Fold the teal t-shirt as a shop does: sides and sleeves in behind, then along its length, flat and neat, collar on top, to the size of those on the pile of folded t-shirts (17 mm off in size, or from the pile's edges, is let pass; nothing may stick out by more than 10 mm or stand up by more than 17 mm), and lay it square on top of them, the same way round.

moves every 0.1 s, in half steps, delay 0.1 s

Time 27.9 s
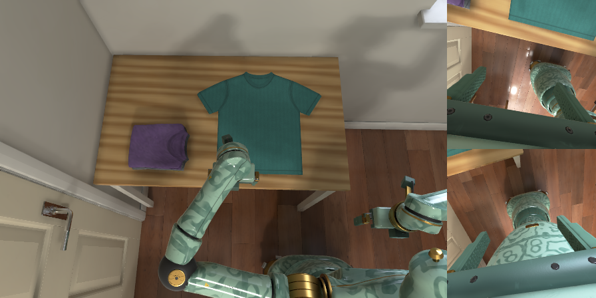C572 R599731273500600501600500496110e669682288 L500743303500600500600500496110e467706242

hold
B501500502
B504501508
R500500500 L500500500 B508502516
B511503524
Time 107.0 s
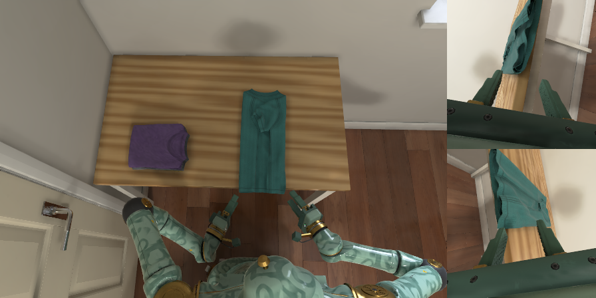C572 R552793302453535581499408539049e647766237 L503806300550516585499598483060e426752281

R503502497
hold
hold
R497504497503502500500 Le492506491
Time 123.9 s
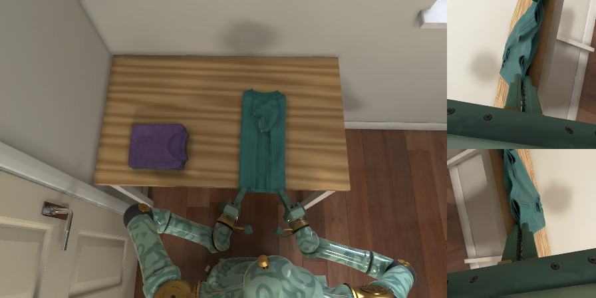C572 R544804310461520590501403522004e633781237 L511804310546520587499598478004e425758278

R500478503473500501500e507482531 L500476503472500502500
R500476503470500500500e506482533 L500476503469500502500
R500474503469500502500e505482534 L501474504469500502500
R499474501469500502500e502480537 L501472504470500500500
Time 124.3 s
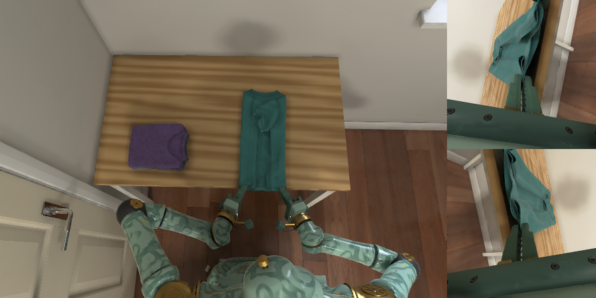C572 R544800311461537584501409541004e634778242 L511800310546537581498591459004e422749280

R499474501469500499500 L500472503470500500500
R500472503469500499500 L500470503469498502500
R500470503467500500500 L500468503467498500500
R500468503466500502500 L501466504467500500500e498424513
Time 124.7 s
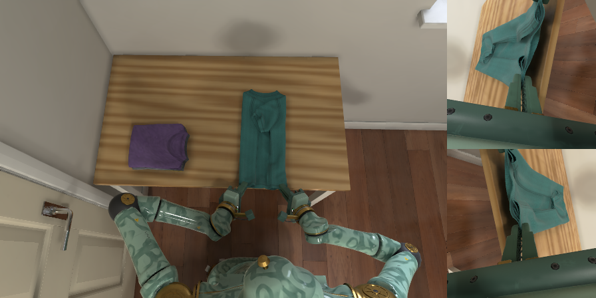C572 R544794312461555574502420560004e634774250 L511794311545555571497580440004e420738283

R499464501466500502500 L501464504467500500500
R499462501467498500500 L501462501467500500500
R500462500469498502500 L500460500469500502500
R500462500472500502500 L500458500472500502500
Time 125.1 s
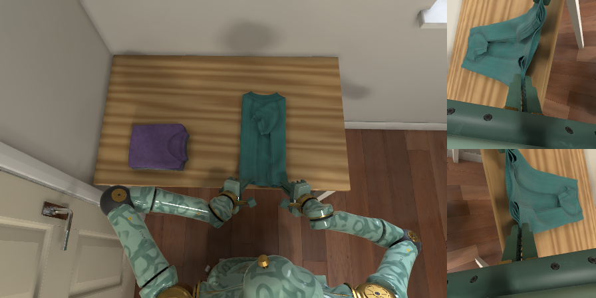C572 R544786313460570559502437577004e633767261 L511787312544570556497563423004e420722284

R500458497474500502500 L501456499474500502500
R499456496476500501500 L502454496476500501500
R500452497476500501500 L502450496476500501500
R500448497477500499500e499472523 L499448496476500501500e506434483
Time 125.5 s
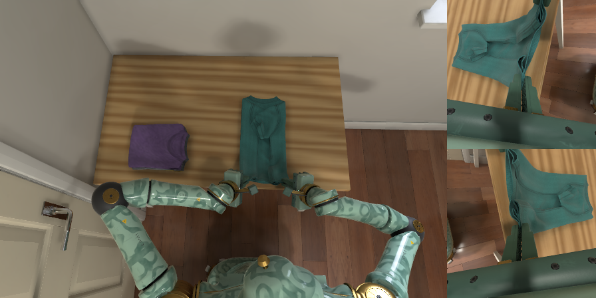C572 R544778312459580544503453588004e632759270 L511777312543580542497548412004e421707283

R500446497477500499500e493446534 L500446497477500499500e505440482
R499446496477500499500 L500444494479500501500
R500448497479500501500 L500448494479500501500
R500448497482500501500 L502448496482500501500
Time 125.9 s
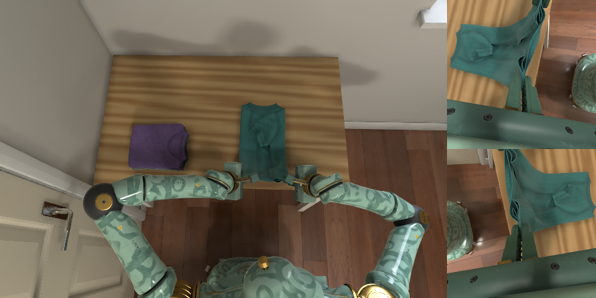C572 R544766312459586531503468595004e631747277 L511766311543586528497533406004e422695280

R499452496484500501500 L502452496483500499500
R499458496487498501500 L500458494486500500500
R500466497490500501500 L499466496489500500500
R501474499492500500500 L500474497492500500500
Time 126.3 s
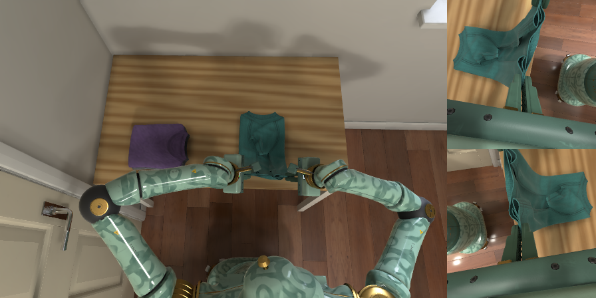C572 R544756311458589520503479598004e630738281 L511756311543589518497521402004e422690278

R500486497 L500484497
R499494499
hold
hold
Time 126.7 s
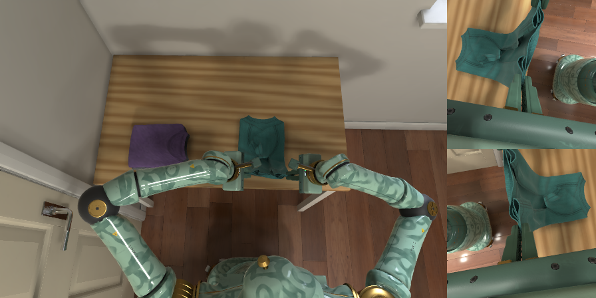C572 R544753311458589517503483598004e629734282 L511752311543589514497517402004e422689277

hold
hold
R501500499
R503502500
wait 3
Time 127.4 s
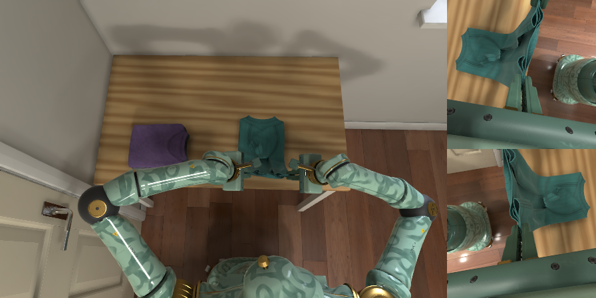C572 R544753311458589517503483598004e629735282 L511753311543589514497518402004e422689277

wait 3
R499494490 L500494492
R499488482503500500500 L499490482503502500500
R499484473 L499484473
R498480469503500500500 L498480469503500500500e494478481
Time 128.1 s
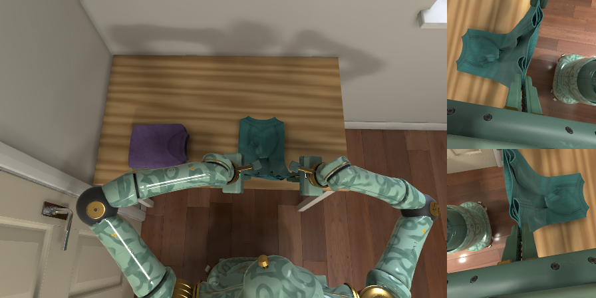C572 R544751309458589518503481598004e630734282 L511751308543589515496519402004e421689276

R498478466504500499500 L498478466503500500500
R500478465506500500500 L498478463504500499500
R500478462506500500500 L500476462506500500500
R498476463 L500476462
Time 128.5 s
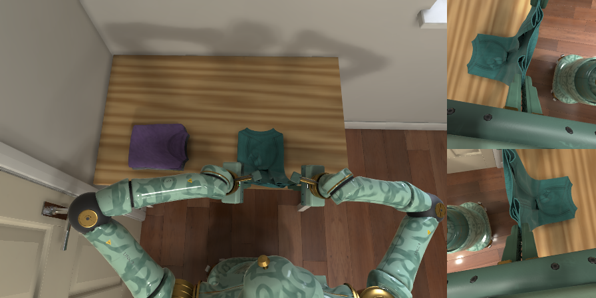C572 R544747302458588522503478597004e631730281 L511747301543588518496522403004e419684272

R498478466503500500500 L500478465503500500500
R500482470503500500500e499486501 L498482469504500499500
R499484476503500500500 L499484476
R499488482 L499488482
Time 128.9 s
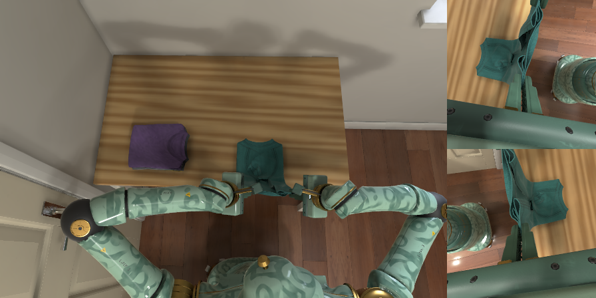C572 R544743295458588524504475597004e632725281 L511743294543588521496525403004e418681268

R500494489501498499500 L500494489501500501500
hold
R499498499500500500500
hold
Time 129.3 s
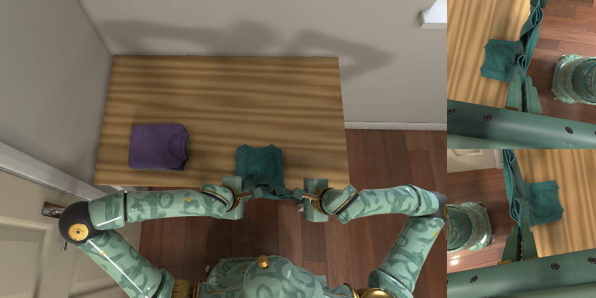C572 R544742293459588525503474597004e632723281 L511741292543588522496526404004e418679266

hold
R501500499
hold
hold
hold
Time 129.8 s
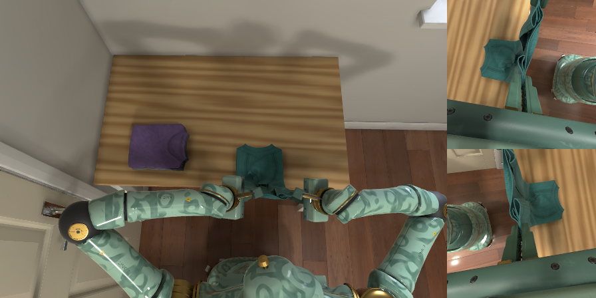C572 R544742293459588525503474597004e632723281 L511741293543588522496526404004e418679267

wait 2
R500500508497500500500 L500500508497500500500
R499502520494500500500 L501502518494500500500
R499506528492500500500 L501506527492500500500
R500508533490500501500 L500508533490500501500
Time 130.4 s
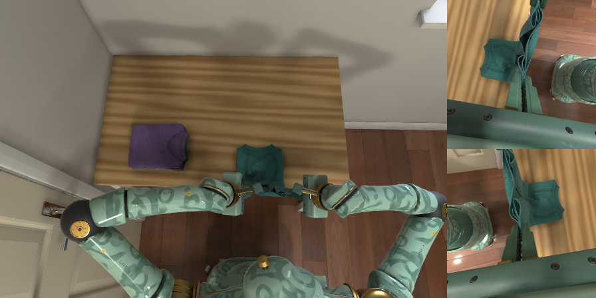C572 R543742296459588522503477597004e632724282 L511742295543588520496523403004e418680268

R502510537490500501500 L500508538489500500500
R502512540490500501500 L502510540489500500500
R500514541489500500500 L500514541489500500500e515514522
R500514541489500500500 L500516541489500500500
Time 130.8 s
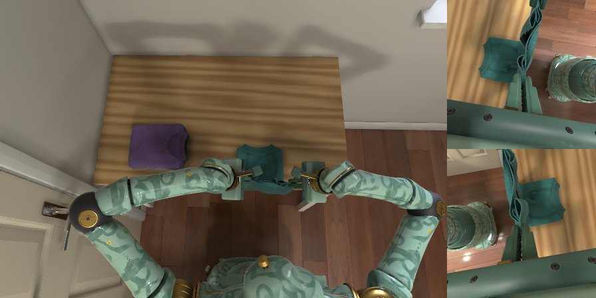C572 R544745304458590515503485599004e630727282 L511744304543590512496515401004e420684272

R500514538490502501500 L500514538489500500500
R500516535490502501500 L502516537490500501500
R500518535492500500500 L500518535490500501500
R502520534492500500500 L500520535492498500500
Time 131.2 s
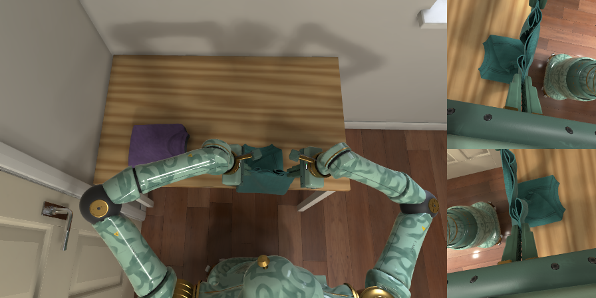C572 R544748313458590507503494600004e628730284 L511748312542591504496507400004e423688278

R502524534492500500500 L499524534492500500500
R499528534493500501500 L500528533493500501500
R499530534493500501500 L500530533493500501500
R500532533492500500500 L500532533492500500500
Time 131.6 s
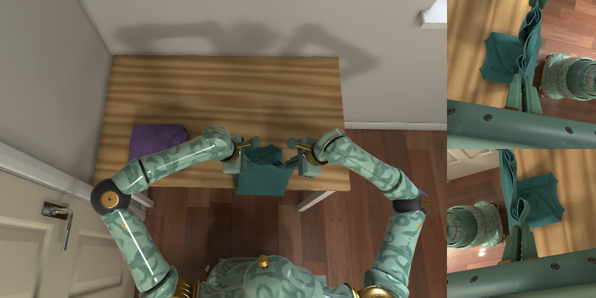C572 R544754320458591501503500600004e624733286 L511754320542591499496500400004e427693282

R500534530492500500500e480526505 L499536531492498500500
R500536530493502501500 L500538530493498501500
R501536527493502501500 L500536530493500501500
R499536525494500500500 L501534527493500501500
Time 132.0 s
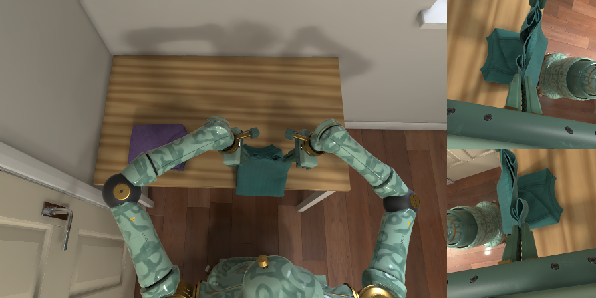C572 R544762327457590496503506600004e620738287 L511761327542591493496494400004e431699287

R499538525494500500500 L499536525493500498500e521524516
R499538523492500500500 L499538523493500498500e521528516
R501540521492500500500 L501542521493500501500e521538516
R499542523492500500500 L501544521493500501500e521546516
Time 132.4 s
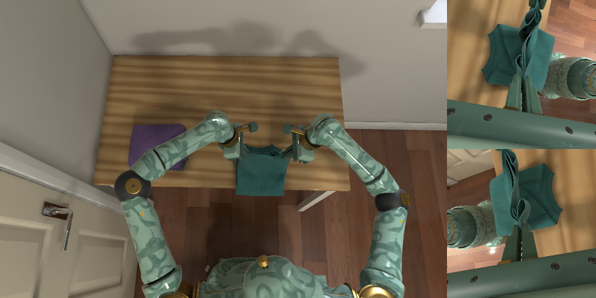C572 R544770333457590490503513599004e616741288 L511770332542590487496488401004e435705291

R499546523493500501500 L499546523492500500500e519556515
R501546521493500501500 L499546523492498500500e521556513
R499544520493502498500 L499544520493498501500e525548512
R499542517493502498500 L499540517493500501500e524544508
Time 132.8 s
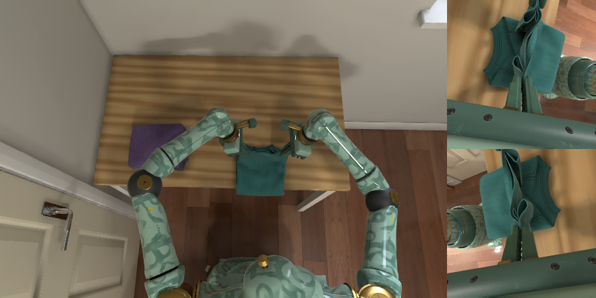C572 R544780338457589484503519598004e610745289 L511780337542589482496482402004e440716294

R501536516494500500500 L500538514493500501500e525544506
R500532514496500501500 L501536513494500500500e524542505
R498526510496500501500 L501528510496500498500e518534502
R500522506 L498522504497500500500e516526502
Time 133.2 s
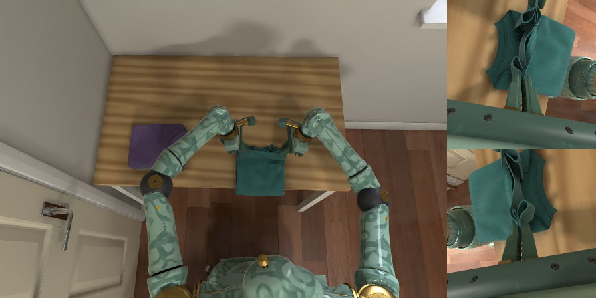C572 R544788341457588480503523597004e605748290 L511788341541588477496477403004e446726296

R500512503499500499500 L499512501e508514500
L500502500
hold
hold
hold
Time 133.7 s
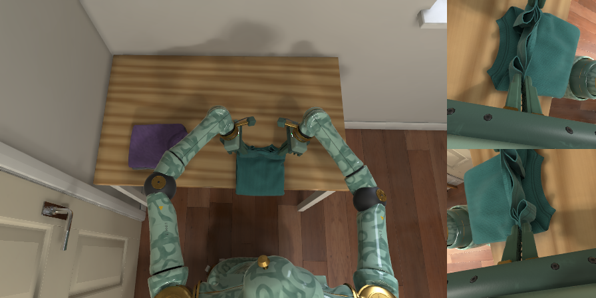C572 R544791342457588479503524597004e602748290 L511790341541588477496476403004e447729296

hold
R502486496 L500488497
R502474493 L500474494
R500464489503500500500 L500464489503500500500
R498458486504500502500 L499458484
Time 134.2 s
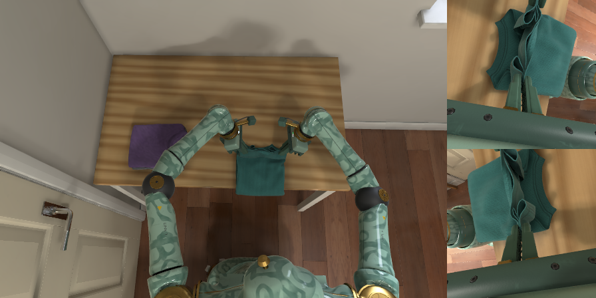C572 R544787341457588480503524597004e604747290 L511787341541588477496477403004e447728296

R498454483506500500500 L498454483503500500500
R499452482506500500500 L499452482506500500500
R501454477506500500500 L499452479506500500500
R499454476506500500500 L499452476506500500500
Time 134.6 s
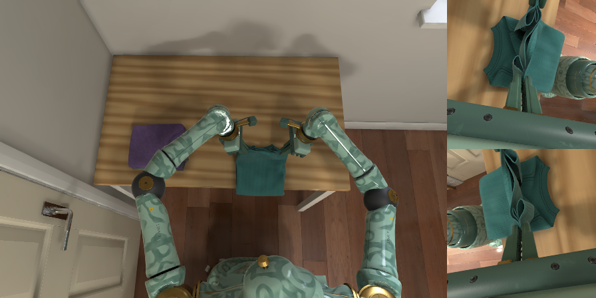C572 R544777338457589484504519598004e609744290 L511777337541589481496481402004e441722295

R501454475506500500500 L499454473507500499500
R498454472507498499500 L498452472507500499500e467468485
R498452466508498500500 L498452466510500499500e465464483
R500450462511500500500 L498452460511502500500
